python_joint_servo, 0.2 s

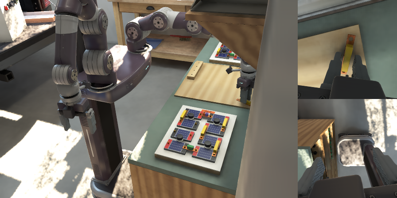R joints 80 -8 31 127 1 31 -1, 102 -422 158, 0 1 -100, -99 -17 0, 94. L joints -5 66 12 45 0 55 -19, 622 135 34, 4 0 -100, -42 -91 -1, 24. Torso joints 726. Base. Camera 681 -1011 782, -37 75 -56, 91 40 -7
right.servo_j([1.403, -0.139, 0.545, 2.210, 0.009, 0.534, -0.012])
right.gripper.move(0.094)
left.servo_j([-0.094, 1.144, 0.206, 0.794, -0.001, 0.954, -0.336])
left.gripper.move(0.024)
torso.move(0.726)
base.move(0.000, 0.000, 0.000)

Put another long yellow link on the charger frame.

right.servo_j([1.403, -0.139, 0.545, 2.210, 0.009, 0.533, -0.012])
left.servo_j([-0.095, 1.160, 0.205, 0.784, -0.001, 0.949, -0.338])
left.gripper.move(0.000)
